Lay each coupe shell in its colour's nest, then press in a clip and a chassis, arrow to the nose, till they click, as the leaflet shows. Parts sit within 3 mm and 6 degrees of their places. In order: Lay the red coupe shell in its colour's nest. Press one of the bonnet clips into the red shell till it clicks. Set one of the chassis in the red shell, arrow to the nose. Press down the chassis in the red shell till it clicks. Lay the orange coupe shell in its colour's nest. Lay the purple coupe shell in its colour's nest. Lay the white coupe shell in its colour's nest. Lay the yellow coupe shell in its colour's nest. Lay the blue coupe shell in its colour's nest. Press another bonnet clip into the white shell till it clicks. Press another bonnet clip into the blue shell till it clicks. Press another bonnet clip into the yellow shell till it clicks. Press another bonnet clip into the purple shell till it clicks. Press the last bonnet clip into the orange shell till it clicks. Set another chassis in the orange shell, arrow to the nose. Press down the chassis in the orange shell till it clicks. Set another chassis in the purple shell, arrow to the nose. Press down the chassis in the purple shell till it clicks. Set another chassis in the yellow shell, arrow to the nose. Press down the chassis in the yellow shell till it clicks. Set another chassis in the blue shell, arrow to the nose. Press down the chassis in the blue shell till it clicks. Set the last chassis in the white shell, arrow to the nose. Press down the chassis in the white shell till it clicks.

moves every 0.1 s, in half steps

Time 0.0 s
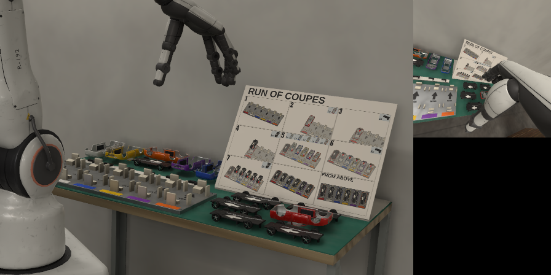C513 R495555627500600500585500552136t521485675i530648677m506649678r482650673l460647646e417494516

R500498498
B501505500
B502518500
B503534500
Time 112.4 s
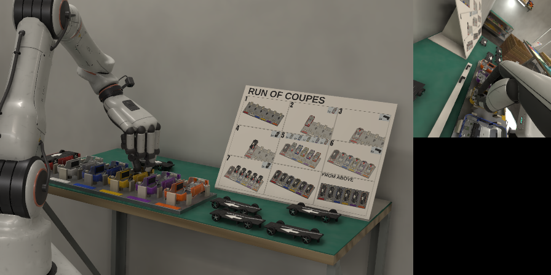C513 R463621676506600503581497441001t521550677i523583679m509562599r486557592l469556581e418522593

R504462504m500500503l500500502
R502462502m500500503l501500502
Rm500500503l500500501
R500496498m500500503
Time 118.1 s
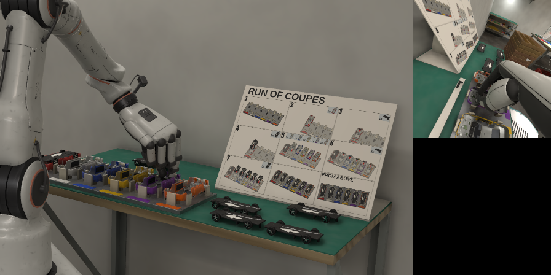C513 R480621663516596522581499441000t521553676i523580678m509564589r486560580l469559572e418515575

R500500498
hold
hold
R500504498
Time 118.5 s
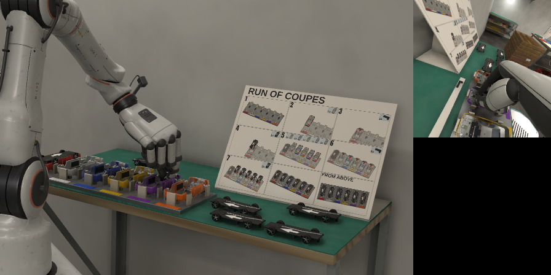C513 R480621663516596522581499441000t521553676i523580678m509564589r486560580l469559572e418515575

R500508498498500502500
R502510500490500507500
R504514502479500513500
R504518502475500514500
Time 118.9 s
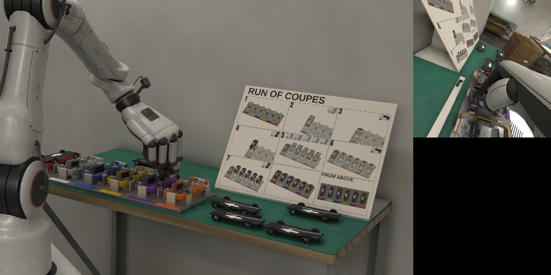C513 R480622663512598514581499441000t522553676i523580678m509564589r486560580l469559572e419516579

R504522502475500514500
R502522498483500511500
R500520496
R498510496
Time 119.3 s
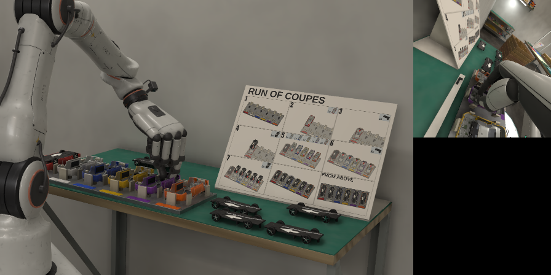C513 R481622664506600503581497442000t522553676i523580678m509564589r486560580l469559572e422518585

R500500496
R500498496
hold
hold
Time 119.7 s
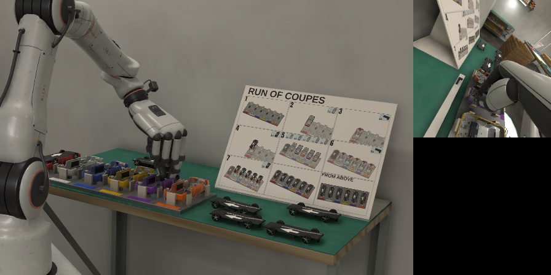C513 R481622664505600503581497442000t522553676i523580678m509564589r486560580l469559572e422519585

Rt500509497i501492497m500500502r500501501l500500501
Rt500505499i501496499m500501505r500499502l501499502
R500498500t499500500i500500499m500500509r500498507l501497506
R504498504t500498500i500502500m500498508r500497512l501497510
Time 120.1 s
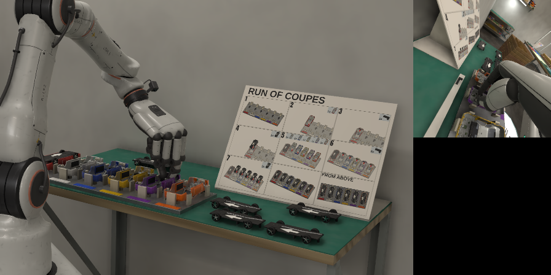C513 R481622664505600503581497441000t521553677i523580678m509564596r486558585l469557577e422519585

R505496508m500499506
R505492508t500498500r500499506l500499505
R504480506m499500503l500500502
R504462502m499500503r500500501l501500502
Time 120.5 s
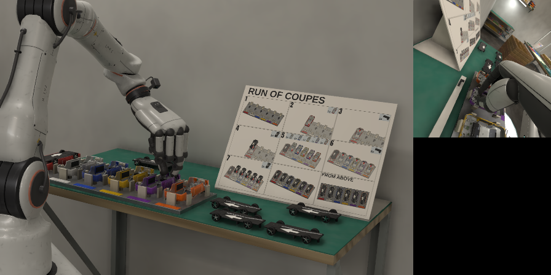C513 R482619666505600502581497442000t521551676i523582678m509563601r486557593l469556584e422519587

R502462500m500500503
Rm500500503
R500496500
R500500498m500499502
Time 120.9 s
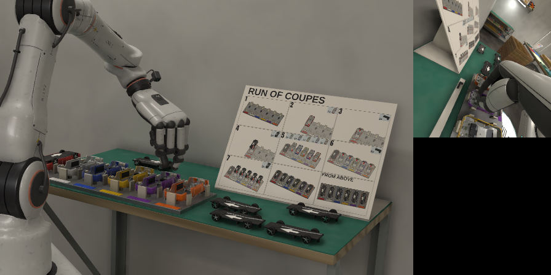C513 R482615666505600502581497442000t521551676i523582678m509563604r486557594l470556585e422519586

hold
R510498501t500498500i499503500
R525494510
R541496517510500493500t500498500
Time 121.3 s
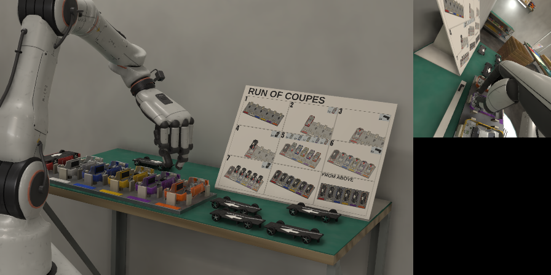C513 R486615668506600503581497441002t521549676i522584678m509562606r486557594l470556585e423519587

R549502517531498482500i500501500
R541512511535498482500
R524522506521498489500
R510522505
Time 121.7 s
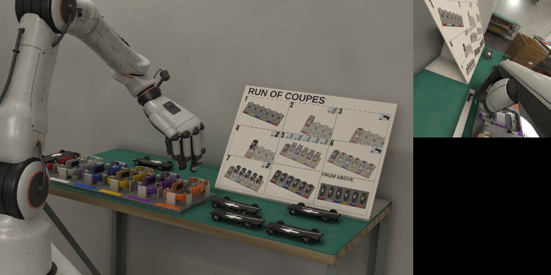C513 R494618672515597520582500442002t521549676i522584678m509562606r486557594l470556585e423518583

R502512502502500498500
R500502498
hold
hold
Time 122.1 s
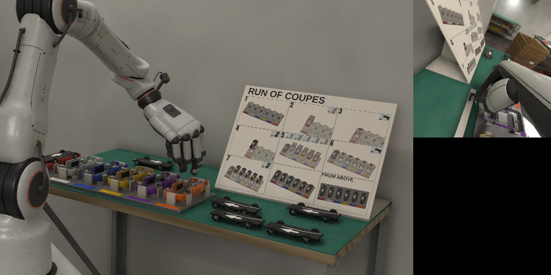C513 R494619672515597521582500442003t521549676i522584678m509562606r486557594l470556585e423518584

R511508513
R520518525
R520524525
R513520515
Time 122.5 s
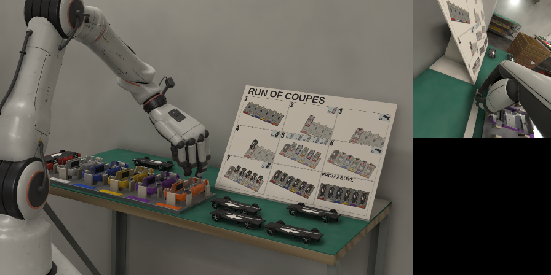C513 R498623677515597521582500442003t521549676i522584678m509562606r486557594l470556585e425520589

R506516504
R502510500
R500504498
hold
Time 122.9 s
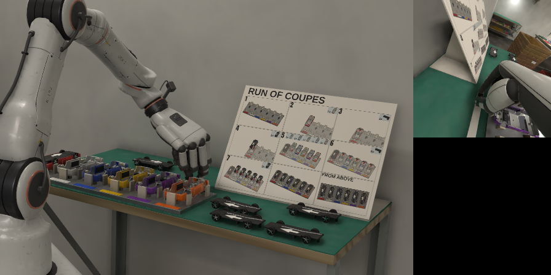C513 R498626677515597521582500442003t521549676i522584678m509562606r486557594l470556585e426521591

hold
hold
Rt500505500i500496500
hold
Ri500496500
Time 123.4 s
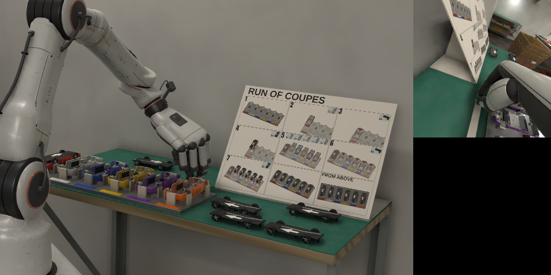C513 R498626677515597521582500442000t521553676i523580678m509562605r486557594l470556585e426521591

Rt500504500i501496500
Rt500504500i501495500
Rt500502499i500497499l500500499
Rt501505498i501494498m500500497r500500497l500500497
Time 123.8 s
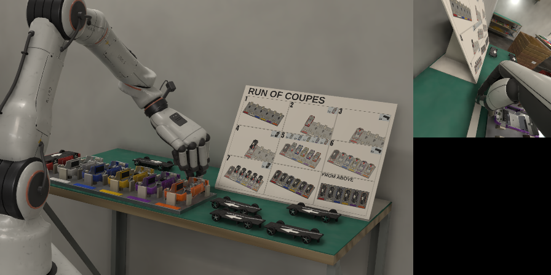C513 R498626677515597521582500442000t521553677i523579679m509562605r486557593l470556584e426521591

Rt501509496i501492496m500499495r500500496l501500496
Rt501509497r500500496l501501496
Rm500500495r500500496l501501496
R498488496m500500495r500500496l501501497
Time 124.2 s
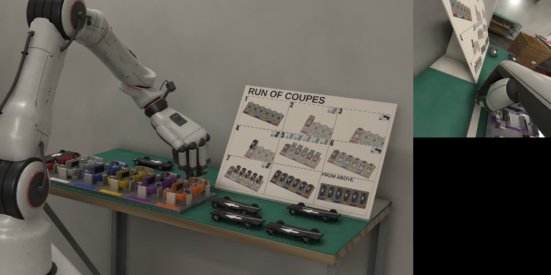C513 R498625677515597521582500442000t521553676i523580678m509562599r486557588l470557579e426521591

R498466494r500501496l500501497
R500450474m500500496r500501496l500500497
R500446440502502500500m500500496r499501496l500501497
R500458412
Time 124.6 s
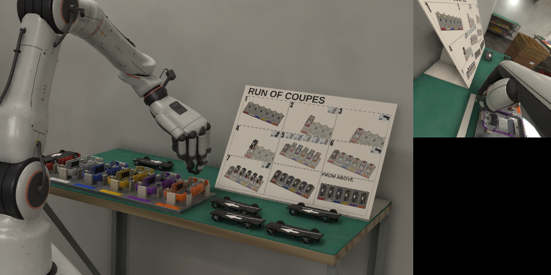C513 R498616669515596522581500442000t521553676i523579678m509562594r486558583l470558575e424518583

R500478402m500500496r499501497l500501497
R500496412500502498500
R500506434m500501497r500502498l500501498
R501506460
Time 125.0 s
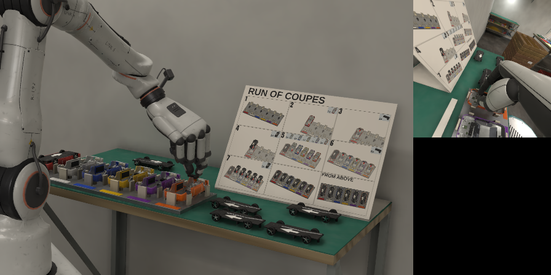C513 R498615652516596523581500441000t521553676i523579678m509563590r486559580l469559573e419514568

Rm500502498r500502499
hold
hold
R502508500498500502500
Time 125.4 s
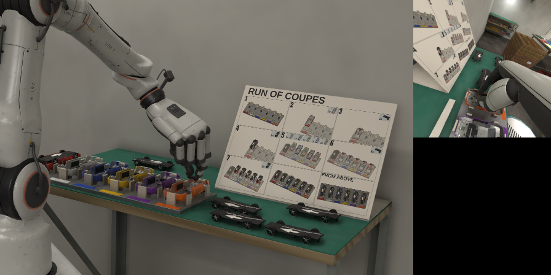C513 R498615652516596522581500441000t521553676i523579678m509564589r486560580l469559572e418514567

R504518502498498502500
R504522502
R502518500498500500500
R502514498
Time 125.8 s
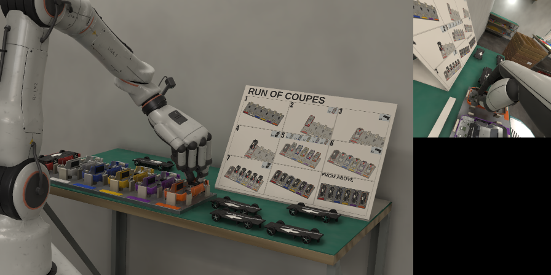C513 R499620652515597520581500442000t521553676i523579678m509564589r486560580l469559572e420514570

R500510500
R500506498
hold
hold
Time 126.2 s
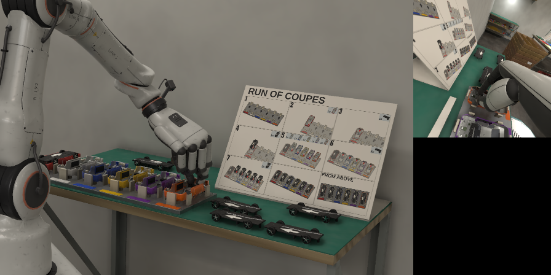C513 R499621652515597520581499442000t521553676i523579678m509564589r486560580l469559572e420514571

R500504498
R500508498
R500510500492500505500
R502514502481500513500
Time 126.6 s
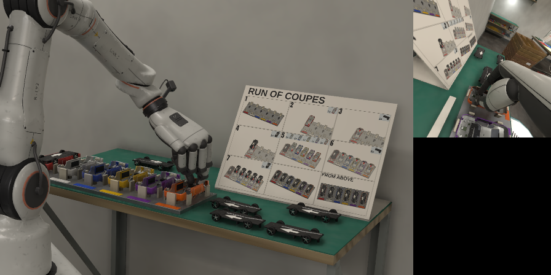C513 R499621652513598517581499442000t521553676i523579678m509564589r486560580l469559572e421515572

R502518504475500514500
R502522502477500515500
R500522498485500509500
R500520496
